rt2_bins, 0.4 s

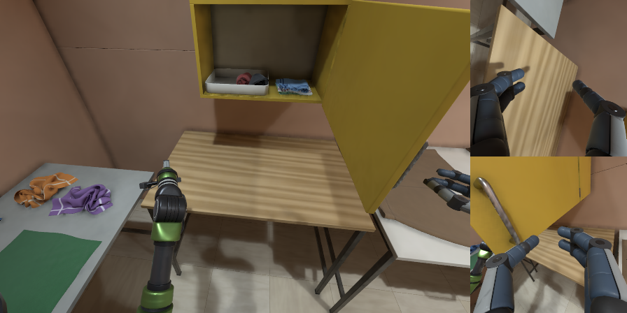R 451 -361 1180, 79 61 -7, 59 -79 -16, 29, tips 0 -24 145, 12 22 146, -12 23 146. L 631 338 921, 67 41 -62, 62 16 77, 76, tips 0 47 146, 12 -45 147, -12 -45 147. Base. Head 7 39. Camera 118 10 1475, 77 10 -63, 13 -99 0

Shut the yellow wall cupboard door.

0 102 149 154 119 108 165 195 128 128 128 128 128 128 128 128 128 128 128 128 128 128 128 102 128 128 128 128 128 128 128 128 128 128 128 128 128 128
